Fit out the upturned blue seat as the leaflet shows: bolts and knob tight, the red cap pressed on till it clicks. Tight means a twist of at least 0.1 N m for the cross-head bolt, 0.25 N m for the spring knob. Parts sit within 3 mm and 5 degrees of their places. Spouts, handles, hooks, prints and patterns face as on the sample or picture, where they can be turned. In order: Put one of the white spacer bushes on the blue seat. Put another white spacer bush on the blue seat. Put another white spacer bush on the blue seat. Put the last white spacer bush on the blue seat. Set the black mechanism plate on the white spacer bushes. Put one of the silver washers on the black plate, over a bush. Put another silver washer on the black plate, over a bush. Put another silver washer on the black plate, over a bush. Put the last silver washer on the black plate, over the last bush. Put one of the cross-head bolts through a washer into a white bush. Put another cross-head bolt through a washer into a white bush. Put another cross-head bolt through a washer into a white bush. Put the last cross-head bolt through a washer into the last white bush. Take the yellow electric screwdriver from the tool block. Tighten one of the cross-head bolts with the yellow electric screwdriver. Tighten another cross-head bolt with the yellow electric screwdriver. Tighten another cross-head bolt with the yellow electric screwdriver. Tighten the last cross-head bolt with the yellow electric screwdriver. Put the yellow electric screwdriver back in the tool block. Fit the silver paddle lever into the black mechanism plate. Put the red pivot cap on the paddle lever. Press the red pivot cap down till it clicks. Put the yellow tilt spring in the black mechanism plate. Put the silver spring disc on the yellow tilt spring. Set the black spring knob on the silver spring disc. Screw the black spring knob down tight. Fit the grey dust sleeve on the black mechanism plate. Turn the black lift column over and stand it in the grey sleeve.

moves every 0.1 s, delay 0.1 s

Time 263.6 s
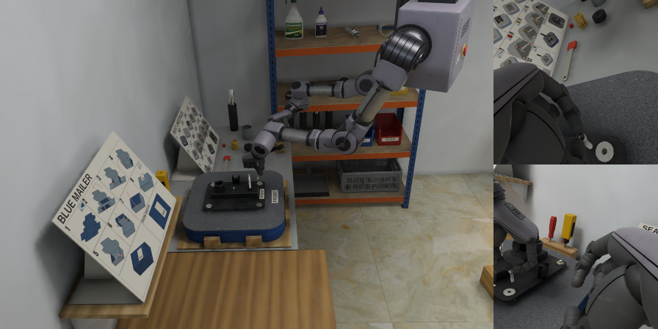C531 R515731680478582447408464482011t516528609i522564610m505543574r489540566l473538560e613672676 L494749639500600500545500411001t515467609i521448610m505455563r488458556l472460551e575684585

hold
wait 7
R499500500 L499500500
hold
hold
hold
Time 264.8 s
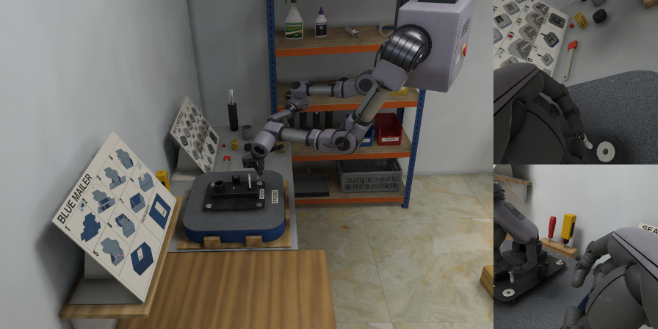C531 R515731680478582447408464482011t516528609i522564610m505543574r489540566l473538560e613672676 L493749639500600500545500411001t515467609i521448610m505455563r488458556l472460551e574684585

hold
L501502500
L503504500
L504505500
L503505500
L502505500
L503505500
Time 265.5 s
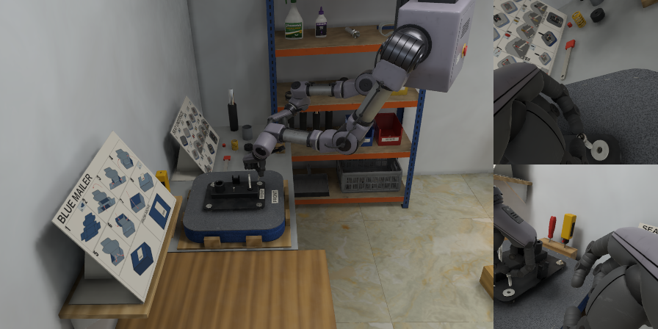C531 R515731680478582447408464482011t516528609i522564610m505543574r489540566l473538560e613672676 L494751639500600500545500411001t515467609i521448610m505455563r488458556l472460551e575685585

L503505500
L501505500
L500504500
L500503500
L500504500
